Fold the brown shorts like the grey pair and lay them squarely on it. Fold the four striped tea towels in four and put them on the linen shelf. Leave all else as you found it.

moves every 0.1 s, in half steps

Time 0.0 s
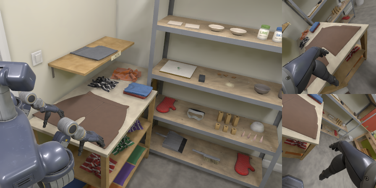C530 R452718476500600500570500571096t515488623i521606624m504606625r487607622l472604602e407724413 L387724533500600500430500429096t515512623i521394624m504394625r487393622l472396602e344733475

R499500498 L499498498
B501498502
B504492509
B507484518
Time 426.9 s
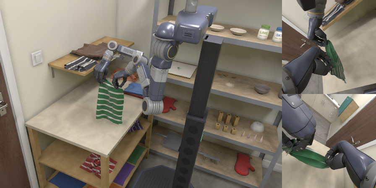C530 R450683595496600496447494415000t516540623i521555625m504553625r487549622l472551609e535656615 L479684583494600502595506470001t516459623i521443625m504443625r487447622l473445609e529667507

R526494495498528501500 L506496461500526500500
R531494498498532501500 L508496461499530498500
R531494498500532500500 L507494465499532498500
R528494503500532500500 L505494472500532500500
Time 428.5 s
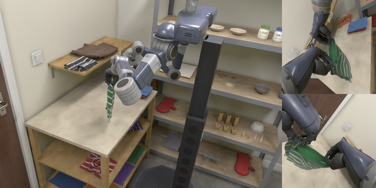C530 R469670597482598500402482496000t516540623i521555625m504553625r487549622l472551609e566668613 L470670567487599505532509406001t516459623i521443625m504443625r487447622l473445609e498622462

R512446522502526514500 L478444520504522515500
R508430529505524517500 L475432531505522519500
R507418533505524519500 L471420541506520521500
R503416536506522521500 L470414545506518521500e454448522
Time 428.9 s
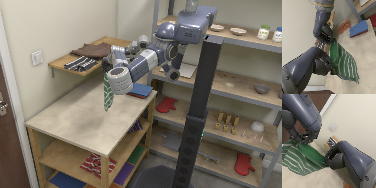C530 R470653604469595507406468514000t516540623i521555625m504553625r487549622l472551609e564668612 L463654574474596512514516402001t516459623i521443625m504443625r487447622l473445609e489612465

R500418539506518521500 L473416546507516519500
R497420542507514519500 L477420547508512521500
R493422545509508518500 L482422548509506520500
R490422548509504520500 L482424550509502520500
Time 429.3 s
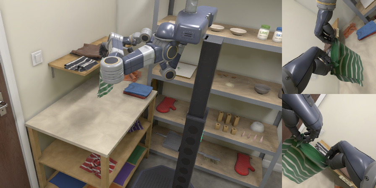C530 R467636613456589516413454519000t516540623i521555625m504554625r487549622l472551609e557666610 L457636585461590520504524403001t516459623i521443625m504443625r487447622l473445609e481603471

R487424553508504521500 L483424554509502520500e463472541
R485424554508504523500 L485424554509502520500
R485424552510504522500 L483424552510502522500
R485424552510502522500e463482499 L480424551510502522500
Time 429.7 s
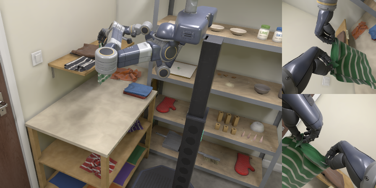C530 R463619625443579523423439518000t516540623i521555625m504554625r487549622l472551609e548663610 L452619597448581527498531405001t516459623i521443625m504443625r487447622l473445609e473598480

R482424550510500522500 L480424551510500522500
R480426551510500524500 L480426551510500524500
R478428551509500525500 L478428549510500524500e479478547
R481438544507500519500 L482438542509500518500e485476537
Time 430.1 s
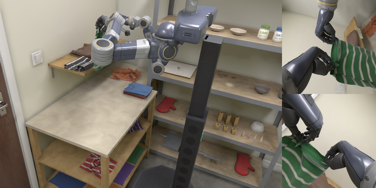C530 R457602636431567528434426513000t516540623i521555625m504554625r487549622l472551609e540659612 L446603608435569533492537407001t516459623i521443625m504443625r487447622l473445609e468592490

R488454532506502515500 L488454532506500515500
R494474518 L494474516
R501490504501500504500 L501490504501500504500
hold
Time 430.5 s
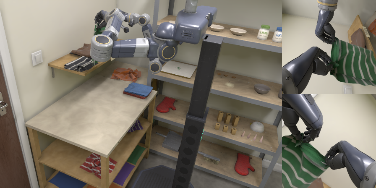C530 R455598640428562530438422512000t516540623i521555625m504554625r487549622l472551609e536657614 L445598612432565534490538408001t516459623i521443625m504443625r487447622l473445609e466590494

hold
hold
hold
hold
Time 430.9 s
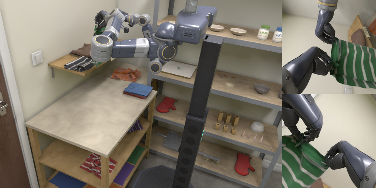C530 R455597639428562530438422512000t516540623i521555625m504554625r487549622l472551609e536657614 L445598611432565534490538408001t516459623i521443625m504443625r487447622l473445609e466590494

R503502503
L504500501
hold
L504498501
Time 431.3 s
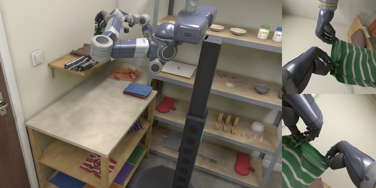C530 R455598640428562530438422512000t516540623i521555625m504554625r487549622l472551609e537657614 L445598612432565534490538408001t516459623i521443625m504443625r487447622l473445609e466590494

hold
hold
hold
hold
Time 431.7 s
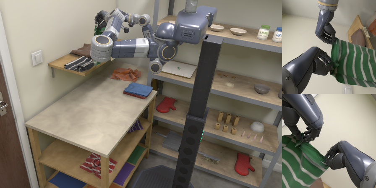C530 R455598640428562530438422512000t516540623i521555625m504554625r487549622l472551609e537657614 L445598612432565534490538408001t516459623i521443625m504443625r487447622l473445609e466590494

hold
hold
hold
hold
